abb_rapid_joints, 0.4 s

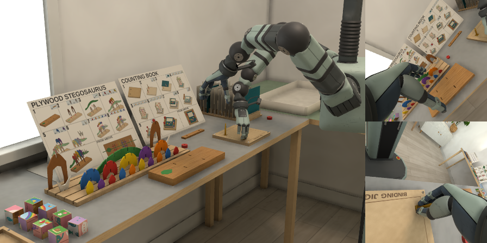R joints 124 29 19 106 7 -34 -120, 428 -180 28, 5 -11 -99, -29 95 -12, 2, tips 12 27 105, 19 41 105, 5 42 105, -8 34 53. L joints 147 39 55 117 50 -10 -34, 482 131 266, 1 0 -100, -91 41 -1, 81, tips 13 10 103, 18 -89 104, 3 -89 105, -11 -90 102. Torso joints 649. Base. Camera 144 1756 694, 26 -92 -30, -96 -27 0
T_ROB_R: MoveAbsJ [124.2,29.4,19.3,105.6,6.6,-33.6,-120.0], vmax, fine, tool0;
T_ROB_R: g_MoveTo 1.8;
T_ROB_R: Set_thumb [11.9,27.2,105.3];
T_ROB_R: Set_index [19.4,41.2,104.9];
T_ROB_R: Set_middle [5.3,42.1,105.0];
T_ROB_R: Set_ring [-8.4,33.8,53.3];
T_ROB_L: MoveAbsJ [147.0,38.9,54.9,117.3,49.8,-9.6,-33.6], vmax, fine, tool0;
T_ROB_L: g_MoveTo 80.6;
T_ROB_L: Set_thumb [12.6,10.3,103.3];
T_ROB_L: Set_index [17.8,-89.0,104.3];
T_ROB_L: Set_middle [3.4,-89.5,105.3];
T_ROB_L: Set_ring [-10.6,-90.1,102.1];
Set_torso [649.2];
Set_base [0.0,0.0,0.0];

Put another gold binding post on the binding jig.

T_ROB_R: MoveAbsJ [120.3,33.9,19.6,100.5,2.2,-41.5,-121.7], vmax, fine, tool0;
T_ROB_R: g_MoveTo 0.0;
T_ROB_R: Set_thumb [12.7,32.7,104.1];
T_ROB_R: Set_index [19.3,41.0,104.9];
T_ROB_R: Set_middle [5.3,42.6,105.2];
T_ROB_R: Set_ring [-8.4,33.8,53.8];
T_ROB_L: MoveAbsJ [147.0,39.0,54.9,117.2,49.8,-9.6,-33.7], vmax, fine, tool0;
Set_base [0.0,0.1,0.0];
